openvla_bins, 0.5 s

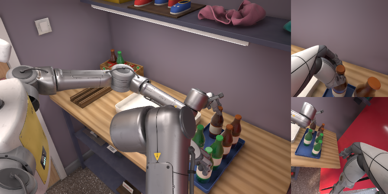R 84 190 544, 2 80 60, 94 -22 27, 104, tips 9 -10 133, 25 112 135, 7 113 135, -11 113 131. L 353 64 1017, 63 64 44, -7 62 -78, 20, tips 15 -31 134, 26 -66 135, 7 -69 136, -11 -46 61. Base. Camera 1694, -2 -80 -60

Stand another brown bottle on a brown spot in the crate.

128 128 128 128 128 128 255 128 128 128 128 128 128 128 128 128 128 128 128 123 80 97 128 127 128 12 129 123 126 128 130 127 128 131 127 128 128 128 128 128 128
